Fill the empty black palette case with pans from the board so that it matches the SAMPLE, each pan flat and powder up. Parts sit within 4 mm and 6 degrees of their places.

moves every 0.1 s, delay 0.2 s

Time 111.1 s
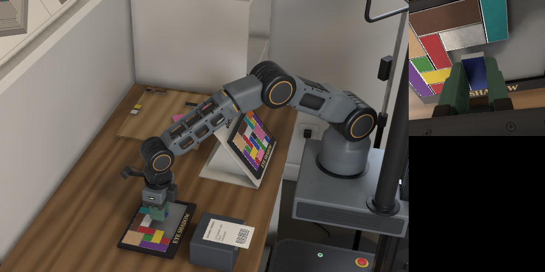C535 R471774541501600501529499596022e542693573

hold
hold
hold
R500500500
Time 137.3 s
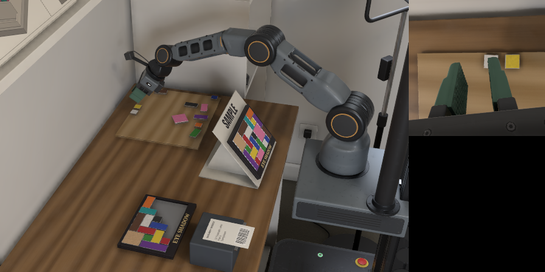C535 R443763680442581509516500599027e542698637

R498518513501504500500
R499514506501502500500
R499507502500501500500
hold
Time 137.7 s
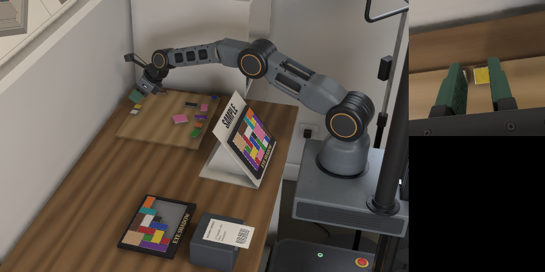C535 R441771689444581515525500597027e539707640

R500500499
hold
hold
hold
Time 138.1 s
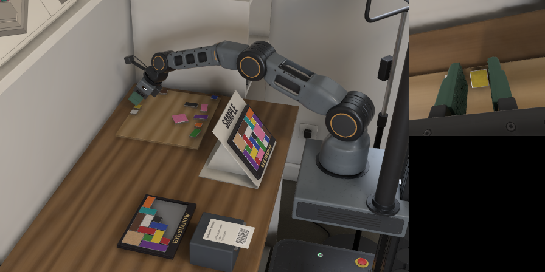C535 R441772689444581515526500597027e539708640

hold
R500505501
R500509502
R500511501
R500509500
